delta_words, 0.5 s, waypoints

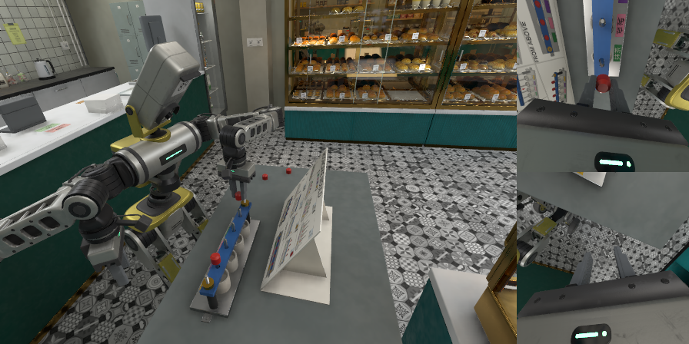R -339 487 388, 0 100 0, 36 0 -93, 39. L -92 507 692, -1 100 1, -90 -1 43, 24. Base. Camera 1529, -3 52 85, 100 6 0

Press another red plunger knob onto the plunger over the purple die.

R right 0 tipaway 0 L left 27 down 5 near 115 tipnear 1 ccw 9 close 14 B500500500
